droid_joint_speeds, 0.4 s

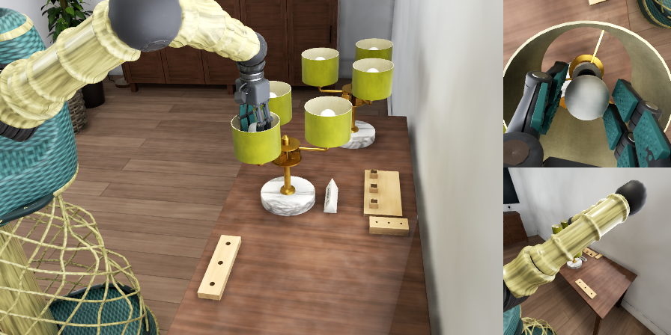R joints 138 49 33 117 -69 -64 -151, 650 -308 322, 0 0 -100, -31 95 0, 51. Torso joints 688. Base. Camera 144 -1369 937, 35 77 -53, 89 -46 -7

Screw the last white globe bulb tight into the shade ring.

[-0.01, 0.00, 0.02, 0.00, -0.01, -0.02, -0.24, 0.64, 0.000, 0.000, 0.000, 0.000]
